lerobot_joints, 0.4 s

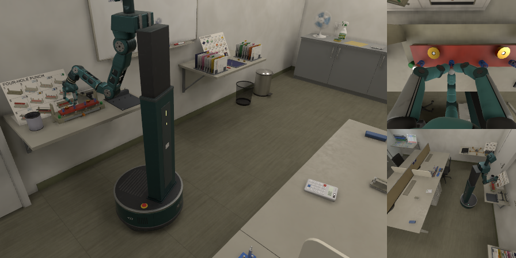R joints -2 18 102 22 -85 148, 527 57 103, 3 -1 -100, -78 -63 -2, 10, tips 0 -13 151, 12 7 152, -12 7 152. Torso joints 675. Base. Camera -908 1329 950, 32 -79 -52, -92 -39 2
{"j1.pos": -2.3, "j2.pos": 18.5, "j3.pos": 101.9, "j4.pos": 22.2, "j5.pos": -85.1, "j6.pos": 147.7, "grip.pos": 7, "thumb_x.pos": 0.0, "thumb_y.pos": -13.2, "thumb_z.pos": 151.5, "index_x.pos": 11.7, "index_y.pos": 6.7, "index_z.pos": 151.9, "middle_x.pos": -12.0, "middle_y.pos": 6.9, "middle_z.pos": 151.7, "t1.pos": 674.7, "forward.pos": 0.0, "left.pos": 0.0, "turn_left.pos": 0.0}

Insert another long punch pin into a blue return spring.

{"j1.pos": -2.3, "j2.pos": 17.9, "j3.pos": 100.4, "j4.pos": 22.3, "j5.pos": -83.1, "j6.pos": 146.9, "grip.pos": 0, "thumb_x.pos": 0.0, "thumb_y.pos": -1.4, "thumb_z.pos": 145.5, "index_x.pos": -4.4, "index_y.pos": -2.7, "index_z.pos": 141.8, "middle_x.pos": 2.8, "middle_y.pos": -2.0, "middle_z.pos": 142.8, "t1.pos": 674.7, "forward.pos": 0.0, "left.pos": 0.0, "turn_left.pos": 0.0}
